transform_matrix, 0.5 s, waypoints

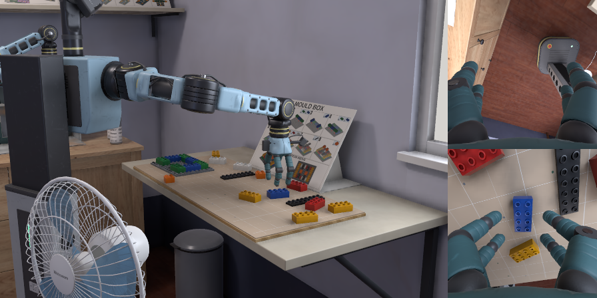R 317 -595 73, 0 1 -100, -65 -76 -1, 52, tips 19 -34 131, 19 34 131, -19 34 131, -19 -34 131. L 286 419 299, 0 0 -100, 0 -100 0, 112, tips 19 66 131, 19 -66 131, -19 -66 131, -19 66 131. Base. Camera -1062 -1314 510, 81 54 -22, 55 -83 -1
right matrix: 0.762 -0.647 0.000 0.317 -0.647 -0.762 0.007 -0.595 -0.004 -0.006 -1.000 0.073; gripper: 0.052; thumb: 0.019 -0.034 0.131; index: 0.019 0.034 0.131; middle: -0.019 0.034 0.131; ring: -0.019 -0.034 0.131
left matrix: 1.000 0.001 0.000 0.286 0.001 -1.000 0.000 0.419 0.000 0.000 -1.000 0.299; gripper: 0.112; thumb: 0.019 0.066 0.131; index: 0.019 -0.066 0.131; middle: -0.019 -0.066 0.131; ring: -0.019 0.066 0.131
base: 0.000 0.000 0.000

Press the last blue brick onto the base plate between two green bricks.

right matrix: 0.762 -0.647 -0.003 0.317 -0.647 -0.762 -0.005 -0.595 0.001 0.006 -1.000 0.040; gripper: 0.039; thumb: 0.019 -0.026 0.131; index: 0.019 0.027 0.131; middle: -0.019 0.026 0.131; ring: -0.019 -0.026 0.131
left matrix: 1.000 0.001 0.000 0.286 0.001 -1.000 -0.001 0.419 0.000 0.001 -1.000 0.299
